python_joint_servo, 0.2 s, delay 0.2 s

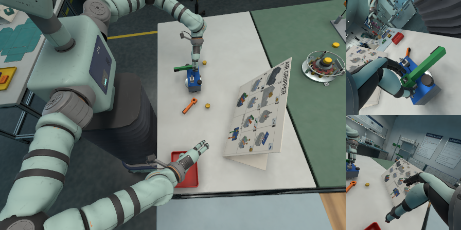R joints 110 106 -142 123 -139 -17 -106, 387 -307 1086, 14 50 -85, 88 32 34, 81, tips 13 -10 103, 18 89 104, 3 90 105. L joints 60 62 -73 90 136 -64 -51, 442 197 967, -4 -2 -100, 4 100 -2, 43, tips 13 -12 104, 18 -67 105, 3 -67 106. Torso joints 357. Base. Camera 381 -484 1714, -8 46 -88, 99 -4 -12
right.servo_j([1.914, 1.845, -2.481, 2.141, -2.420, -0.293, -1.847])
right.gripper.move(0.081)
right.move_thumb(0.013, -0.010, 0.103)
right.move_index(0.018, 0.089, 0.104)
right.move_middle(0.003, 0.090, 0.105)
left.servo_j([1.044, 1.078, -1.268, 1.572, 2.377, -1.122, -0.885])
left.gripper.move(0.043)
left.move_thumb(0.013, -0.012, 0.104)
left.move_index(0.018, -0.067, 0.105)
left.move_middle(0.003, -0.067, 0.106)
torso.move(0.357)
base.move(0.000, 0.000, 0.000)

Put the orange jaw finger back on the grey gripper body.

right.servo_j([1.913, 1.845, -2.481, 2.140, -2.421, -0.294, -1.846])
left.servo_j([1.135, 1.121, -1.313, 1.754, 2.191, -0.935, -0.551])
left.move_middle(0.004, -0.067, 0.105)
